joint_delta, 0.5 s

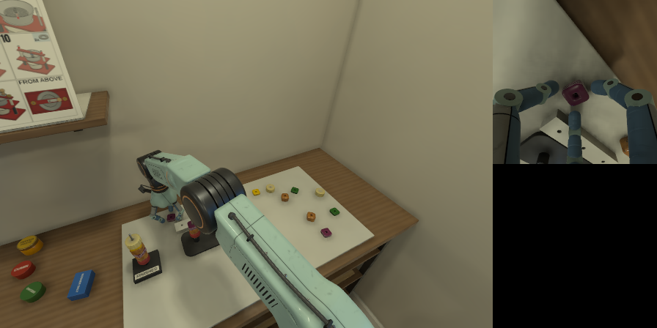R joints -18 63 45 -1 67 91, 649 209 35, 0 0 -100, 30 -95 0, 48, tips 0 -32 147, 28 16 147, -28 16 147. Torso joints 309. Base. Camera 48 172 695, 71 -35 -61, -44 -90 0

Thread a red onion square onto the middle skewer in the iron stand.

R500507498500493500490t500505500i495498500m505497500 B500500500
